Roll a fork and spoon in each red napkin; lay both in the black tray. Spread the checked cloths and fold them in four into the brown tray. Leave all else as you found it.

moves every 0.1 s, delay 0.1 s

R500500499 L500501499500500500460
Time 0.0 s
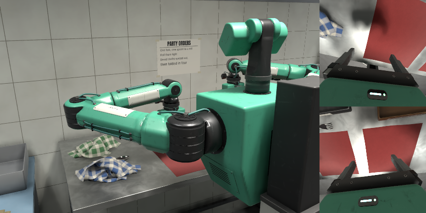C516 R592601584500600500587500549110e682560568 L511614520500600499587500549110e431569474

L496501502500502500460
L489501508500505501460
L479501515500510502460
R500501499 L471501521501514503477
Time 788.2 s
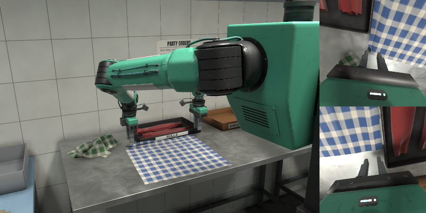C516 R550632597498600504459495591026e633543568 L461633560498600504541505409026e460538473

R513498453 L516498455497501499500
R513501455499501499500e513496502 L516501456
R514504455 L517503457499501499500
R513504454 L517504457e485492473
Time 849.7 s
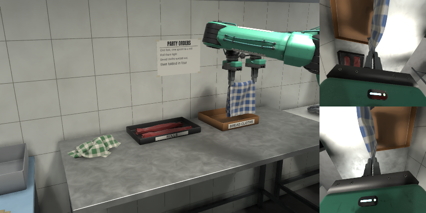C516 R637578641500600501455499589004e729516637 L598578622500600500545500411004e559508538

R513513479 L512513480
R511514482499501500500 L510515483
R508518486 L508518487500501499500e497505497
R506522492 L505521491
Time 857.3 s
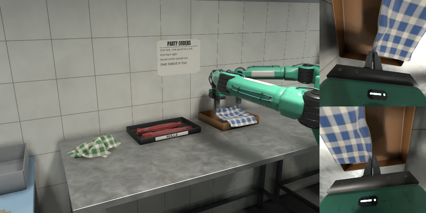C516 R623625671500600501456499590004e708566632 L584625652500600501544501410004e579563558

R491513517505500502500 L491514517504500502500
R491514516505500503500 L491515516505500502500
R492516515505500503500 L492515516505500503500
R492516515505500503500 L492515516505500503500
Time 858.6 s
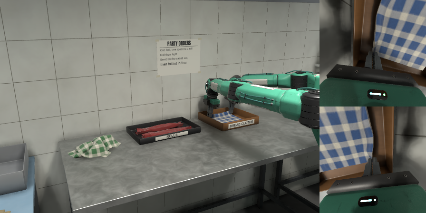C516 R616638686493599514456484589004e697575626 L577638667493599514544515411004e595575567

hold
L501500498
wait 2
R500502500501500501516 L500502499501500500515
R499504500 L500503500502500501500
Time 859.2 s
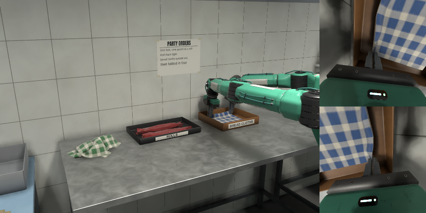C516 R616638686493599514456484589004e697575626 L577638667493599514544515411004e594575567

L500503499
R500501499501500500500
Re499496499
hold
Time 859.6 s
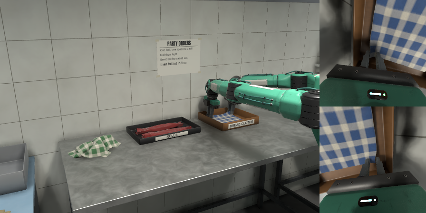C516 R616639686493599515457483588020e697576627 L576639667492599515544517412019e593575566

hold
hold
R501494501 L499494500501500500500
R502487502501500501500 L498487500
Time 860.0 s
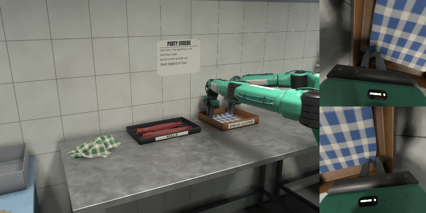C516 R616639686493598516457483588020e697575627 L576639667492599515544517412019e593575566

R505480501 L497480496
R509475499500500500500 L496475492
R512475495499500499500 L497475487499500500500e484478490
R514477490499500499500 L499477482
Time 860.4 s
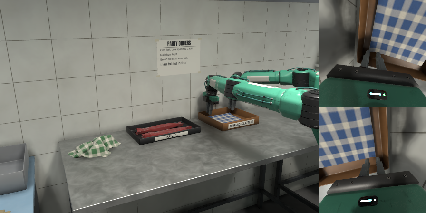C516 R617632687492598517457482588020e701571628 L575633666492598516544518412019e589571564

R517481486498500499500 L502480478498500499500
R518484484497500499500 L504483475497500498500
R519485482497500498500e523487507 L504485473497500498500
R520485481497500498500e524486506 L504485473497500499500
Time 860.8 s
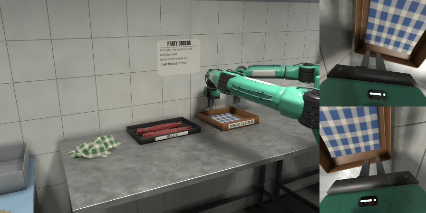C516 R624622682493599514457485589020e711565633 L575622658493599513544515411019e578562557

R520484480497500499500 L504485472498500499500
R520486480497500499500 L505485473498500498500
R520487480497500498500 L504487472497500498500
R519489479497500498500 L505488472497500499500e486488483
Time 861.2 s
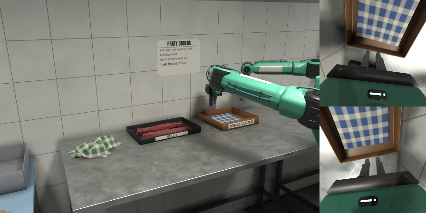C516 R632615673495599510456489589020e722560635 L577616646495599510544511411019e569556548

R519491478 L506491471497500499500e486489482
R520494478498500499500 L507493470497500498500e486492481
R521496477497500498500 L507496470e486493481
R520496477497500498500 L507496470498500499500
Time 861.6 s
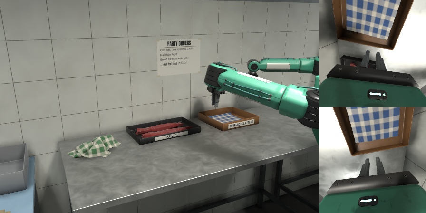C516 R640611664497600507456492590020e731557637 L579611634497600506544507411019e562551539

R520495477497500499500 L507495470497500499500
R521495477497500499500 L507496470497500499500
R521495477e520494500 L507496470498500498500
R519496477498500499500 L507496471498500498500
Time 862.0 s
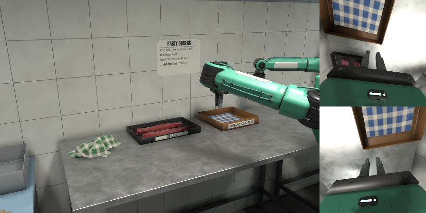C516 R649609654499600503456497590020e741556638 L581609621498600503544503410019e556549530

R516497481498500499500 L505496475498500499500
R512498487498500499500 L504498483
R506499493 L503499491
R502500497 L501500497499500500500
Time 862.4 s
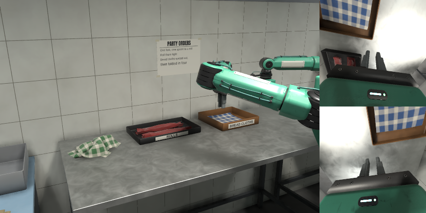C516 R655607646500600501456499590020e747555637 L583608611500600501544501410019e552548523

hold
hold
hold
hold
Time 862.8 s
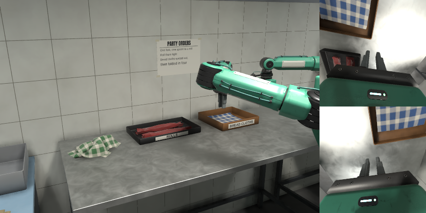C516 R656607646500600500456500590020e748555637 L583607611500600500544500410019e552548523

L501501499
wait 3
B500502500
B500506500
B500512500
B500519500
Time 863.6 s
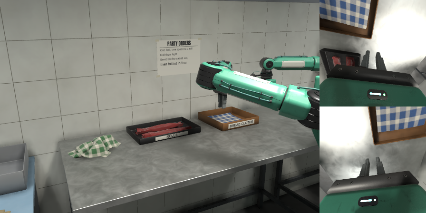C516 R655607646500600500456500590020e747555637 L583608611500600500544500410019e551548523

B500527500
B499533500
B499538500
B500544500
